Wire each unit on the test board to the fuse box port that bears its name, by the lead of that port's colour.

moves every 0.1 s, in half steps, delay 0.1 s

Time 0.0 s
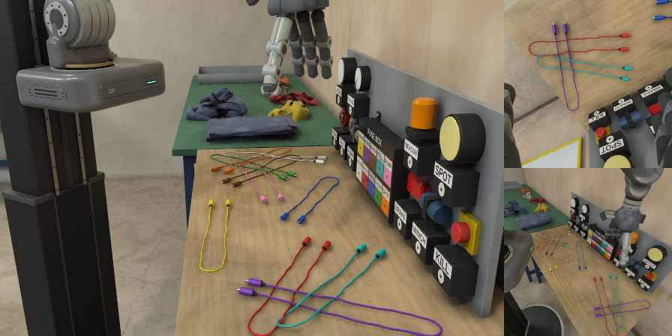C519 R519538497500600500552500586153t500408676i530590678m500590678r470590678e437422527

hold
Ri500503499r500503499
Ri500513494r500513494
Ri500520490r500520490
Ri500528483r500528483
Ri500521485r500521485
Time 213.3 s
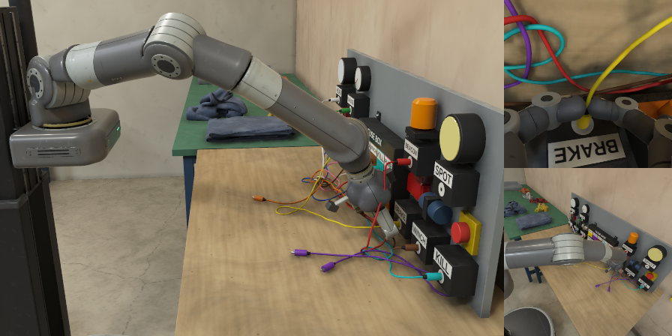C519 R578634530543586527482479596001t500486658i530605672m500510659r470594677e464525504

R505492504
R499492504
R497494501
Rt500511493
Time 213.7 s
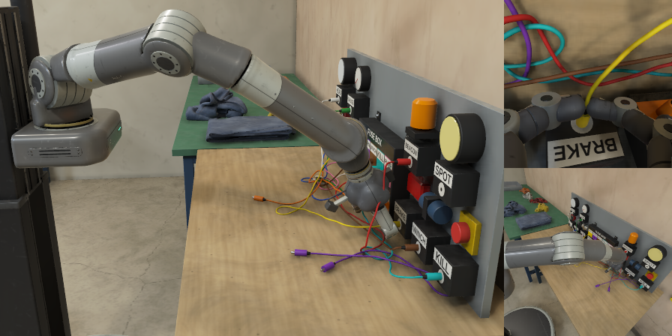C519 R578634530544586527481479596000t500485659i530605672m500508659r470594677e463523504

Rt500512493
hold
hold
Ri500504497r500501500
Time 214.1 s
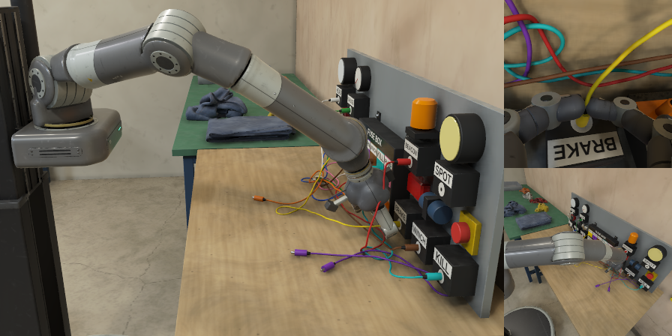C519 R578634530543586527481479596000t500485659i530605672m500508659r470594677e463524504

R497496503t500508494i500505496m500491494r500508496
R495492502t500500497i500514490m500502498r500517491
R494488500t500495499i500514490m500509501r500527482
R490474498t500495499i500519485m500511501
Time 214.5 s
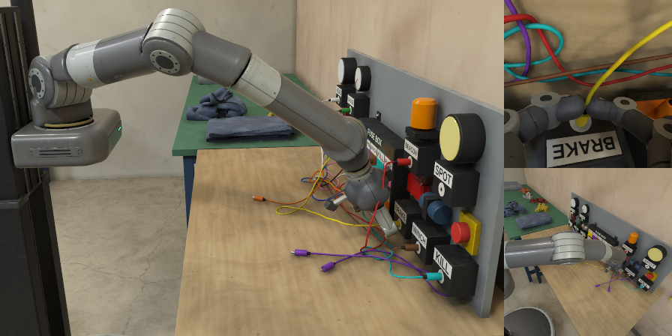C519 R577633531543586527481479596003t500483659i530610669m500509658r470607671e462523503

R484460498t500496499i500511491m500509502r500513490
R463464497m500504501r500506495
R444470496t500499500
R437454498500500500500r500504496
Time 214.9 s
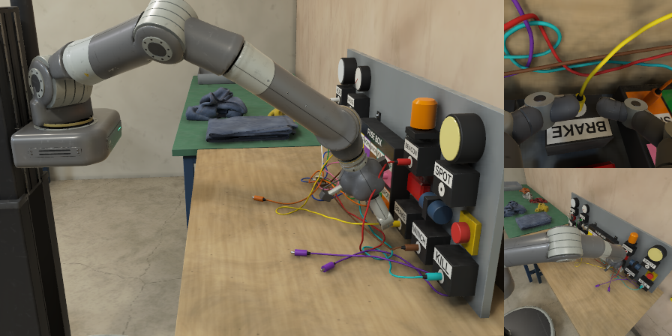C519 R571626530544586527481480596017t500479658i530624658m500519660r470622660e456513501

R441432497496502500500
R441416499490504498500r500506494
R437410498485506499500t500501500e440392535
R438412496479510499500r500503497e437392553
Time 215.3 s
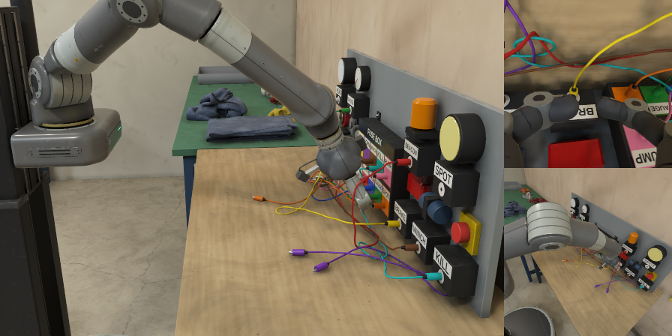C519 R558611529545587520484485598017t500479658i530624657m500519660r470622659e444491506

R439414496475512497500e441396572
R444420500473512498500e449402596
R449428498470514499500r500503497e457414614
R454434498471520502500e460430617
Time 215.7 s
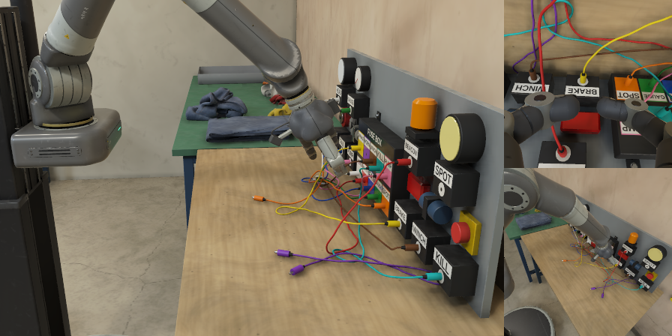C519 R545593528548588500493504600016t500479658i530625657m500519660r470622660e432470525

R454438498475530503500e464446608
R457450495484542509500r500503497e478468581
R469474492497556518500
R482496491507566526500r500503497
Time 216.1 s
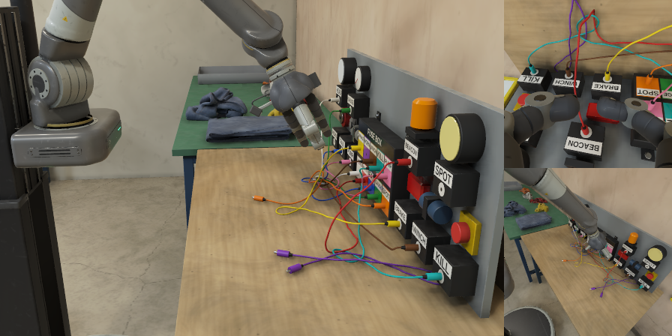C519 R535581527541588476518518597016t500479658i530625657m500519660r470620661e428462542

R488506491515570529500r500503497
R488510493520570527500r500503497
R488512493523568524500r500503497
R489516489521568519500r500503497
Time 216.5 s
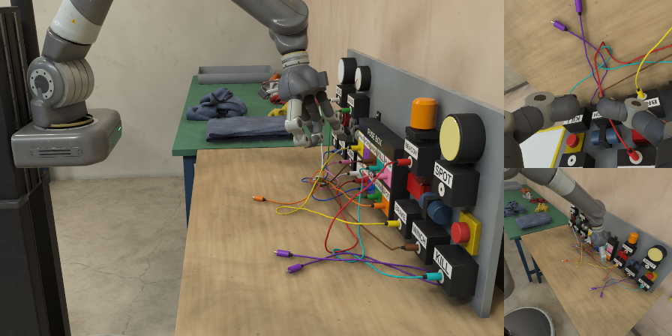C519 R531582525513595473556515581016t500479658i530625657m500519660r470619662e436467542

R489518489517568511500r500506494
R488518491512568502500
R491518490507568498500
R495520490503568497500
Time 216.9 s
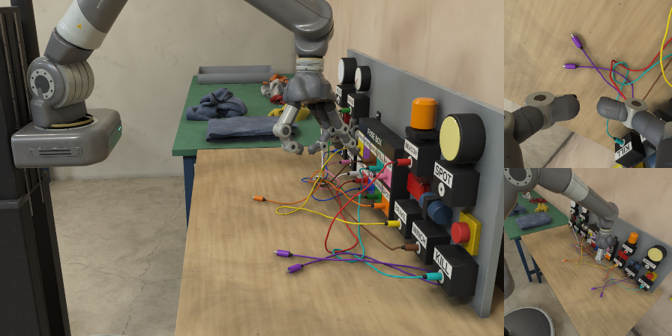C519 R528586523493599485591512539016t500479658i530625657m500519660r470619662e445474538

R500524489502568494500
R502524490500568494500
R502524490500568494500
R502526488500568496500
